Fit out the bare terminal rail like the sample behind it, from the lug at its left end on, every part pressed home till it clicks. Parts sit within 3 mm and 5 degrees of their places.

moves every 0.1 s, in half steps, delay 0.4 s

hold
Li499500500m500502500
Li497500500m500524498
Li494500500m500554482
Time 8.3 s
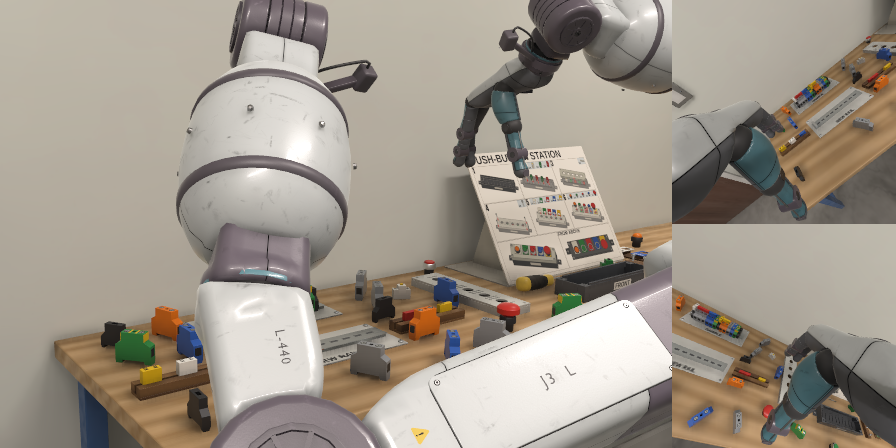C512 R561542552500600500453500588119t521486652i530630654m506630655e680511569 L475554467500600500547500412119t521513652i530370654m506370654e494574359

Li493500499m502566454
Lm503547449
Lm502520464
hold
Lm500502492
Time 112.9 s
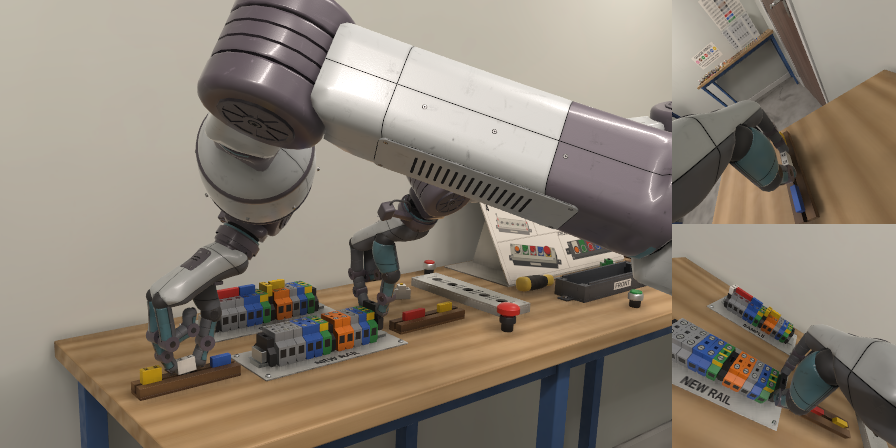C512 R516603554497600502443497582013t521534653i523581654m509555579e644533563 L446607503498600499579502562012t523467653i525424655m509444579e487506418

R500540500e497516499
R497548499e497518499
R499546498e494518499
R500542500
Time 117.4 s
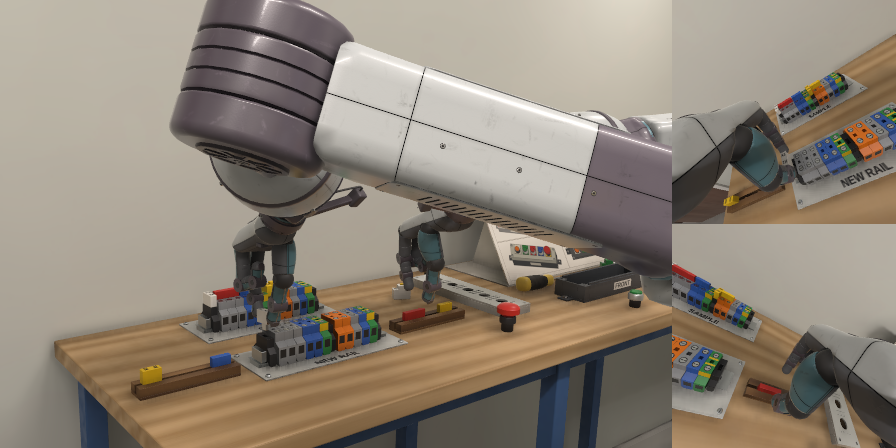C512 R537602570497600507456492590021t521529653i523585655m509554593e662531570 L472596524498600502565503424012t522467653i525424655m509444579e486509391

R500514500t500504500i501495500
R498504501t500504500i500495500
R499502498t500504500i500495500
R499500498t500504500i500495500
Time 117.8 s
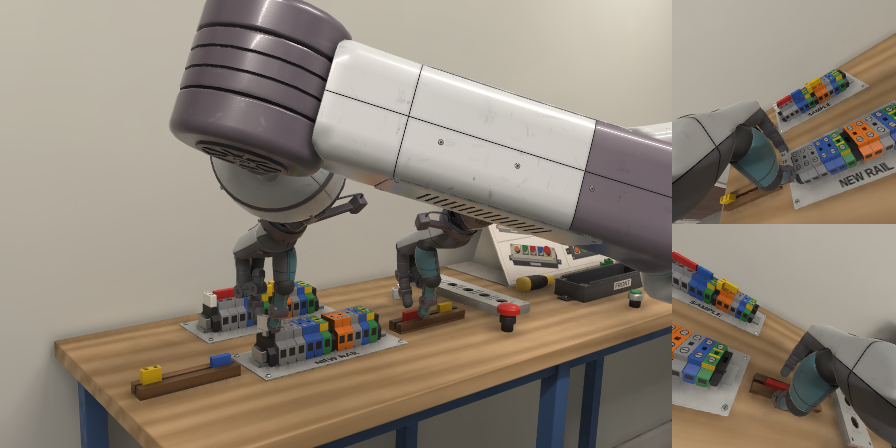C512 R536608569497600507456493590014t522532653i524579655m509554593e661534570 L473598524498600503565504424012t522467653i525424655m509444579e486509392

Rt500504500i501495500
Rt500504500i501495500
Rt500504500i501495500
Rt499504500i500495500
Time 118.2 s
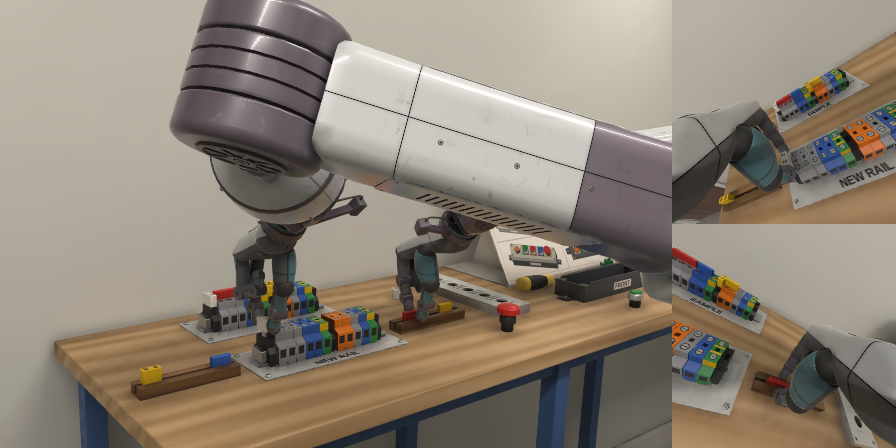C512 R536609569497600507456493590006t522537653i524573655m509554593e661534570 L472599524498600503565504424012t522467653i525424655m509444579e486509392

Rt499504500i500496500
Rt500503499i501496498
Rt501509497i502489496m500500497
Rt502515495i503483493m500499496 Lt502486497i501513496
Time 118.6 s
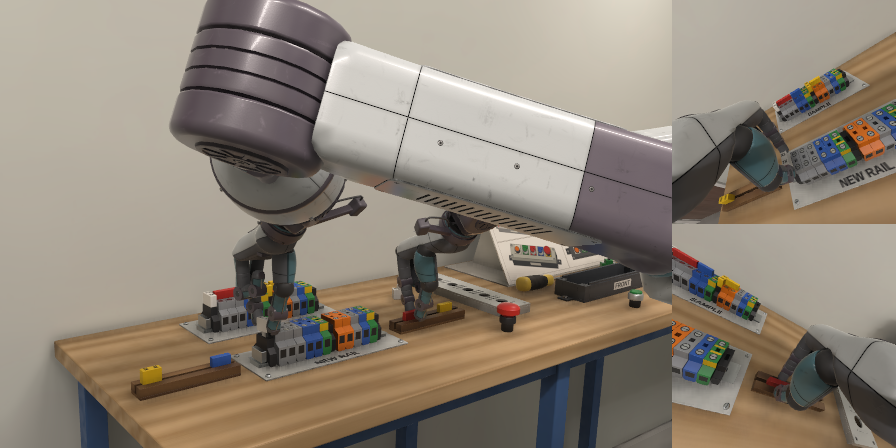C512 R536609569497600507456492590000t522541653i525568656m509554593e661534570 L472599524497600503565504424012t522467653i525424655m509444579e486509392

Rt502517494i503483493 Lt500495499i500504499
Rt502517494i503482493m500500496 L502502499t500501500i501500500
Rm500500496 Li501500500
Rm500500496 L499504498t500501500i500500499
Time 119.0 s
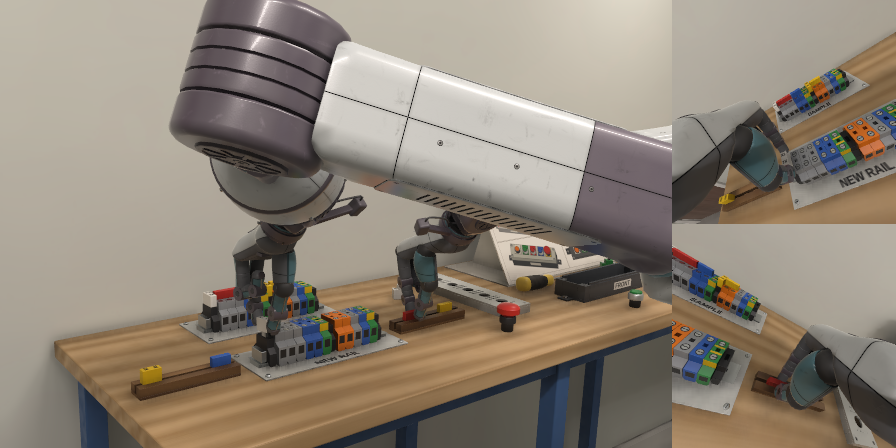C512 R536609569497600507456492590000t522542653i525566655m509554590e661534570 L472599524497600503565504424012t522467653i524424655m509444579e486509392

Rm500500496 Lt500501500i499500500
L500498500t500503500i499497500
Rm500500496 Lt500506500i499491500m500501504
L500492500t500505500m500500507
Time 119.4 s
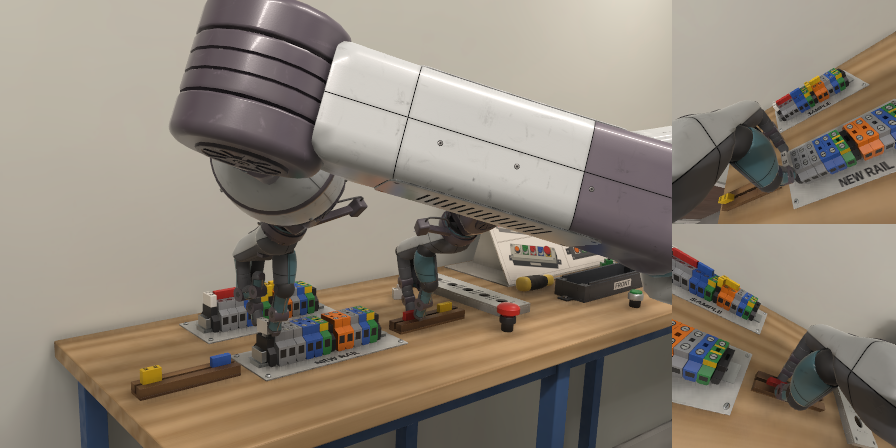C512 R536609569497600507456492590000t521543653i525566655m509554585e661534570 L473599524498600502565503424015t522469653i525422655m509444579e486510392

L500478500t500502500i499494500m500500507
Rm500501498 L502466499t499499500m499500507
L510472490t499497500m499501506
L518486480t500497500m500501505e499516474
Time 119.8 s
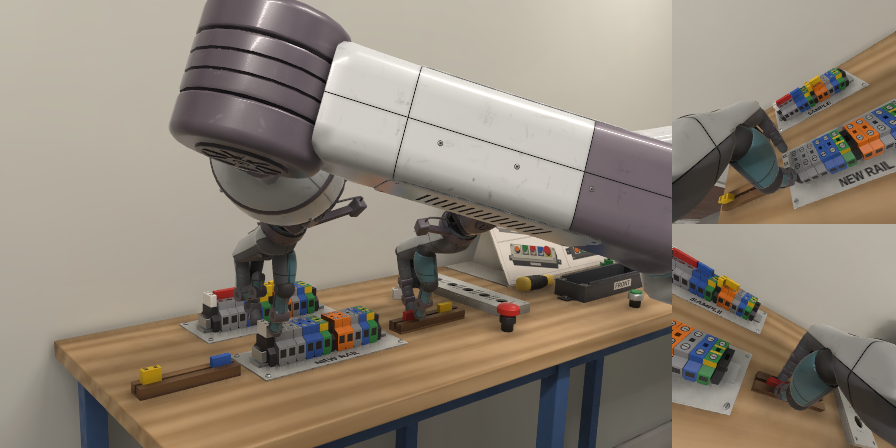C512 R536609569497600507456492590000t521543653i525566655m509554581e661534570 L473599524498600502565503424022t522473653i523417655m509445581e486510392

L522498473t500498500m500500503e498524465
L522508468m500500502e500518468
L515512480e500510483
L507516493
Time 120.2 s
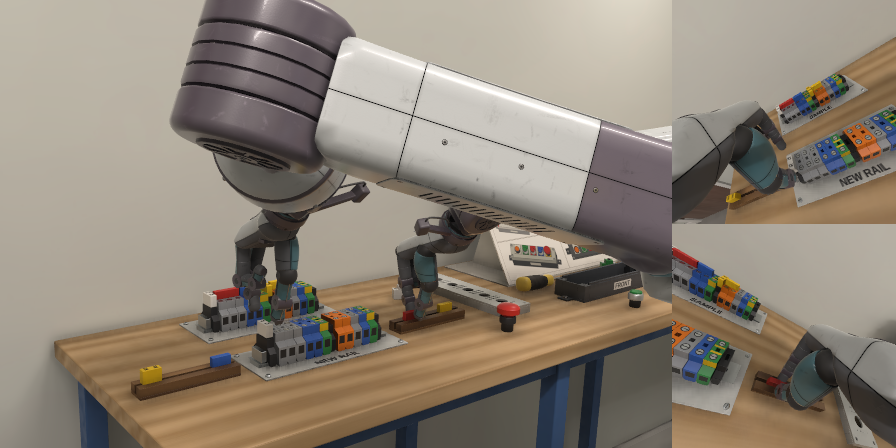C512 R536609569497600507456492590000t521543653i525566655m509555579e661534570 L475593522497600503565504424022t521472653i523413655m508446591e486510388

L502522499
L500526500
L499532498
L499538498
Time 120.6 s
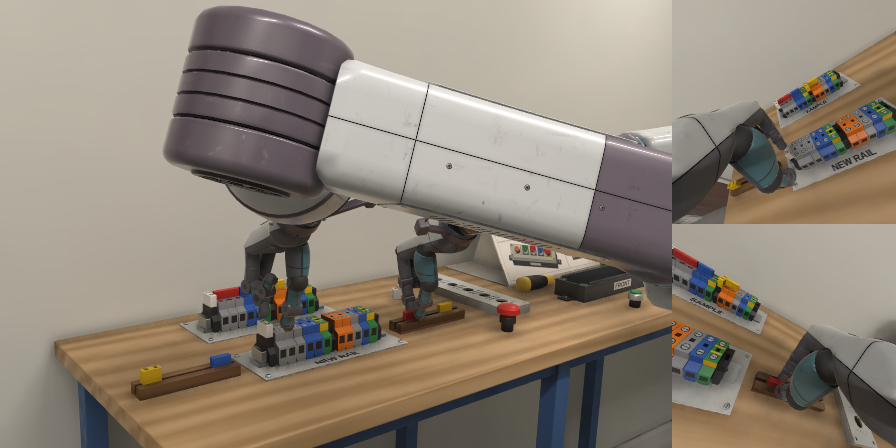C512 R536609569497600507456492590000t521543653i525566655m509555579e661534570 L478595518497600503565504425021t521471653i523413655m508446592e486513384

L499540498
hold
L501526497
L501510497i499497501
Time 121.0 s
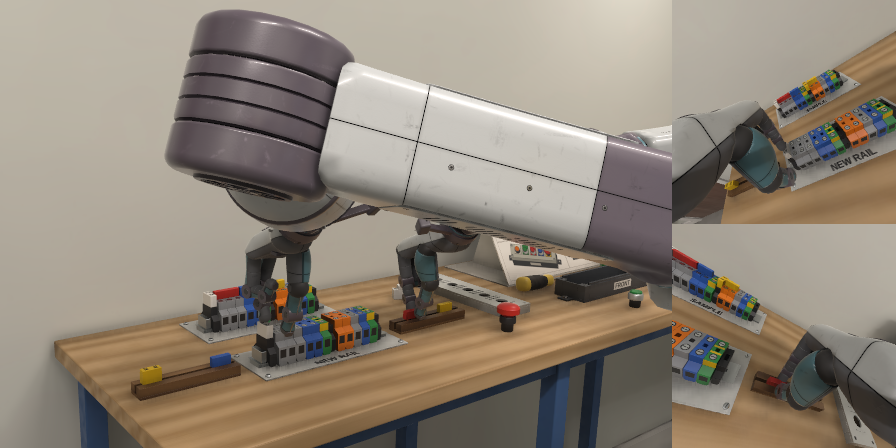C512 R536609569496600507456492590000t521543652i525566655m509555579e661534570 L478596518496600505565507425020t521471653i523414654m508446593e486514384

L500494500
L500480500i499498501
L500480500i500499501
Li500501500
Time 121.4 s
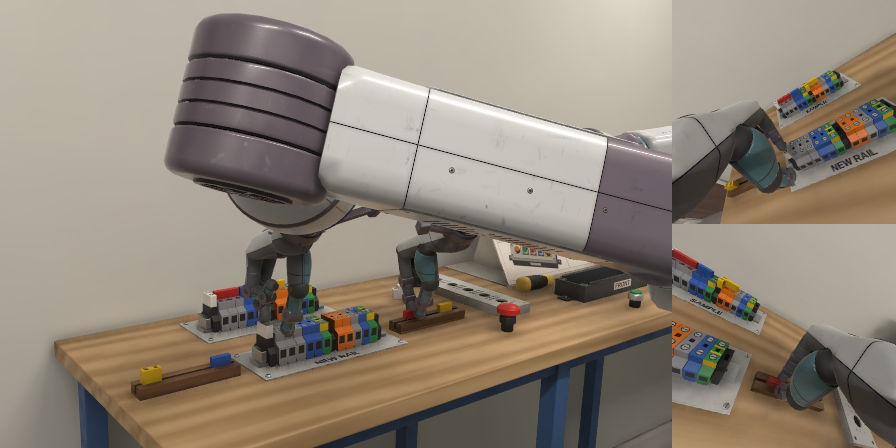C512 R536609569497600507456492590000t521543652i525566655m509555579e661534570 L478596518496600505566506425021t521471653i522414654m508446593e486514383

hold
hold
R500476500 L489500495500512500500t500503500i500498500
R499446498 L479500490500524500500t500506500i499494500
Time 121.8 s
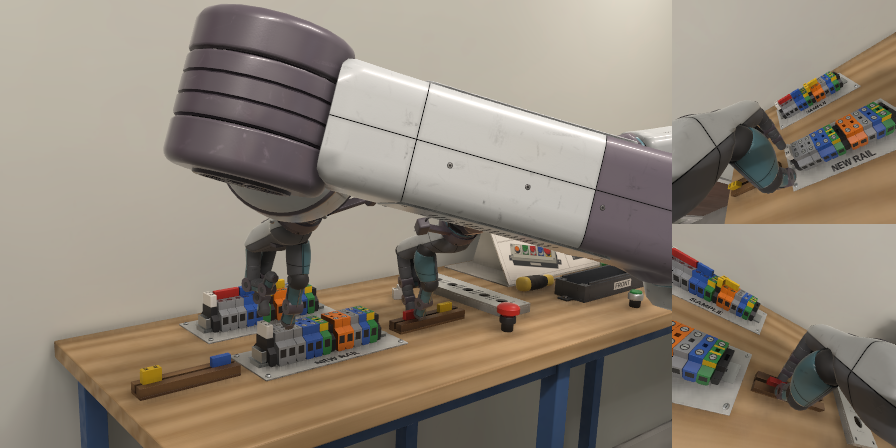C512 R536609569497600507456492590000t521543652i525566655m509555579e661534570 L478593518497600503566504425022t521471653i522412655m508446593e486512384

R493412493e498450494 L465500480500536500500t500507500i499494500
R482400484e488442489 L457502476500548500500
R452418465e454452478 L451504475499552498500
R424456445e420476468 L451504478501550497500e501514484
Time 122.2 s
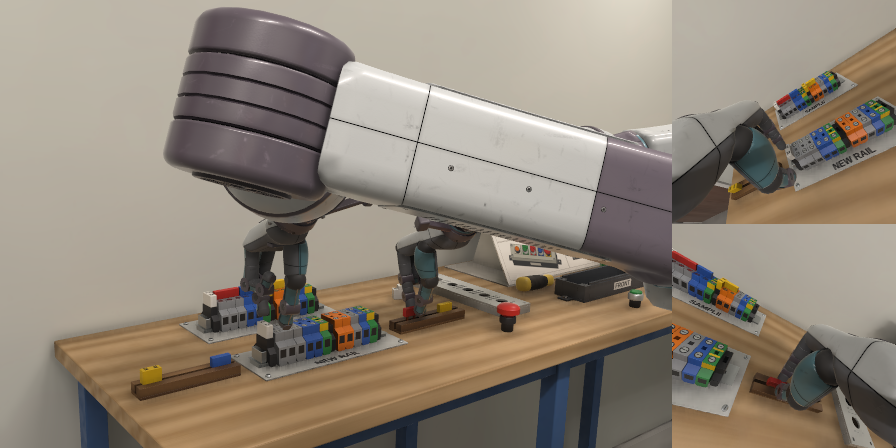C512 R536604570497600507456492590000t521543652i525566655m509555579e661532570 L476594517498600502559503419025t521473653i522410655m508446593e486514381

R409482434t503517495m500501500e402490460 L452504479502550499500e499528484
R405498432e399502455 L451506478500550500500e494544492
R403500428e397504449 L450504476500552500500e494534502
R399502426e396514443 L451502475500554500500e492518517
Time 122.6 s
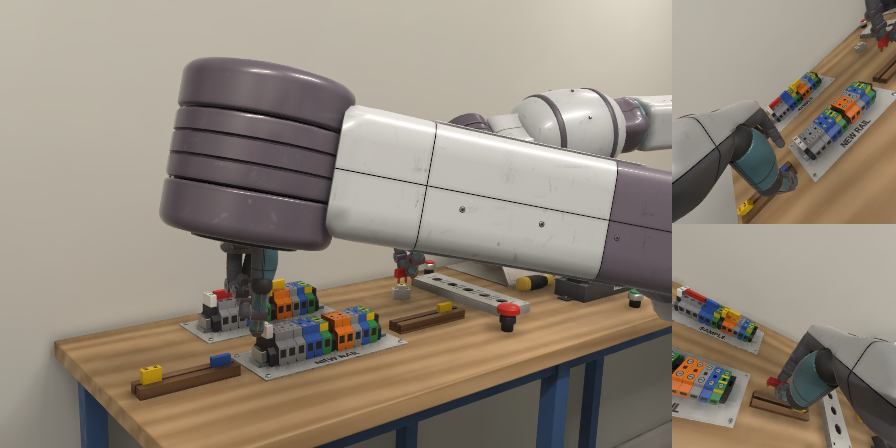C512 R527587562497600507456492590000t521543652i525566655m509555579e652523565 L466594512499600502526503404031t521478653i522406655m508446593e486520374

R398500425e396540440 L450500476500556500500
R398500425 L450502476500556500500
R401508430 L448504477500556500500
R409514434e411516423 L448502477500556500500
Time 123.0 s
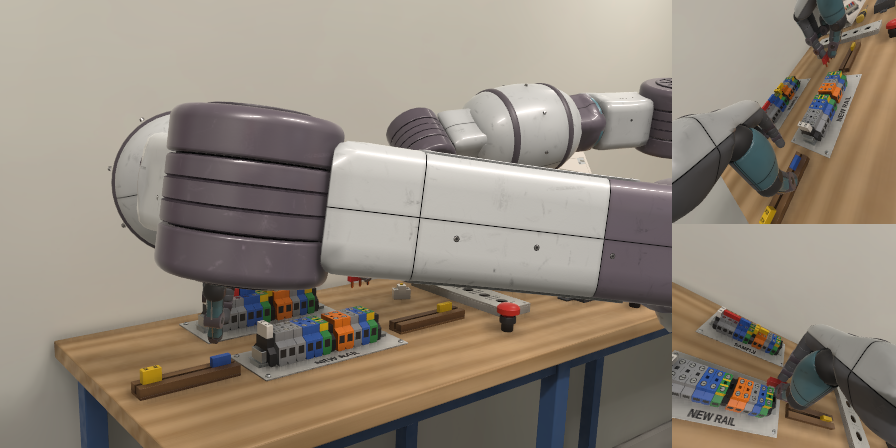C512 R506587547497600507456493590000t521543653i525566655m509556579e630524554 L456595507499600502489502401031t521478653i522406655m508446593e485527374

R436528452e441530446 L450502476497554499500
R471538479e473546478 L453502477497552499500
R494536499e498546501 L460502484498546501500
L472502490498534501500
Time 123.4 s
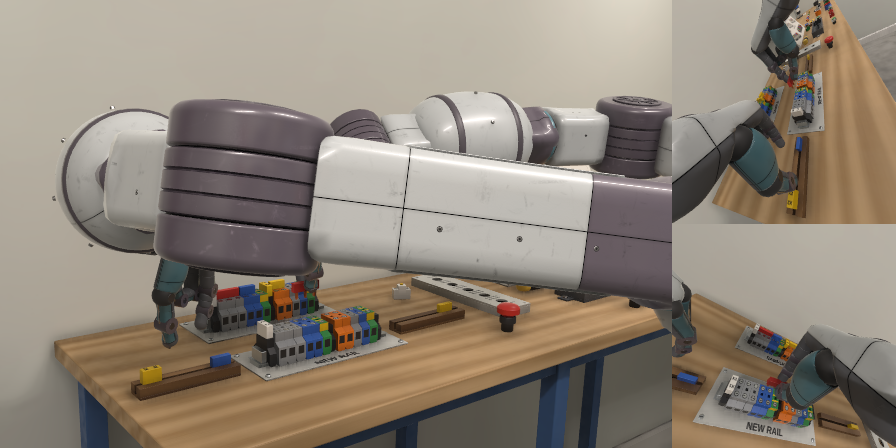C512 R484588532498600506456493590000t521543653i525566655m509556579e609530539 L444595502500600503449503414031t521478653i522406655m508446593e483526384

L484502491496520501500
L493500493
L498500497498502501500
hold
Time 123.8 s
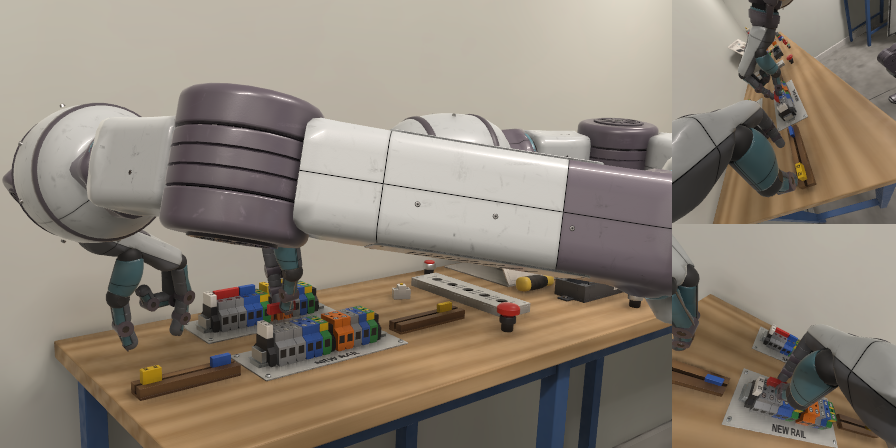C512 R481594529497600507456493590000t521543653i525566655m509556579e605538536 L436595498501600503424503435032t521478653i522406655m508446593e482525398

R501502502
L501500502
hold
R501500502
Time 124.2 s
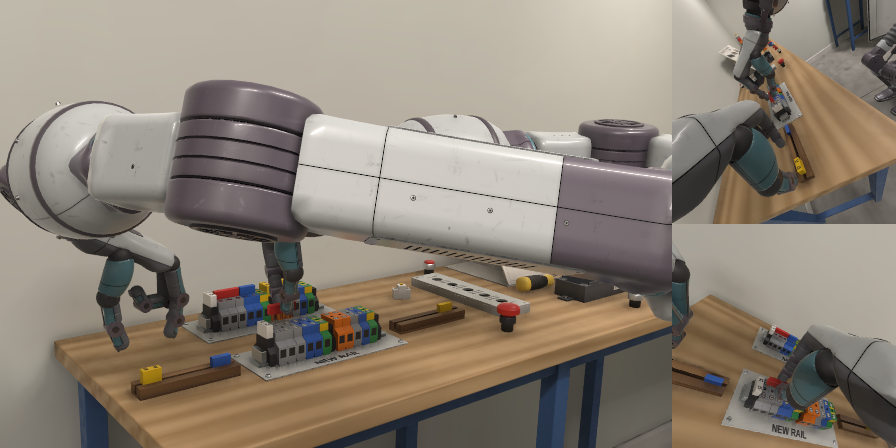C512 R481594529497600507456492590000t521543653i525566655m509556579e605538536 L435595497501600502422503438032t521478653i522406655m508446593e482525400

L500500500
hold
hold
R501504497500498500500 L502514499t500496500i500504500
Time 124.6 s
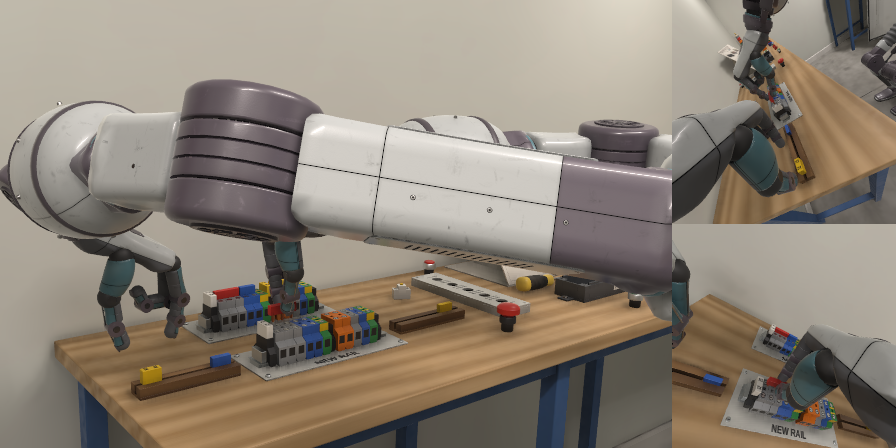C512 R481594529497600507456492590000t521543653i525566655m509556579e605538536 L435595497501600502422502438032t521478653i522406655m508446593e482525400

R502508496500496500500 L503528498500502500500t500493500i501507500
R501512497 L503538498i501507500
R500514500 L504538499t500495500i501507500
R500514500 L503536498t500496500i501507500
R500512500 L502530496t500496500i501507500
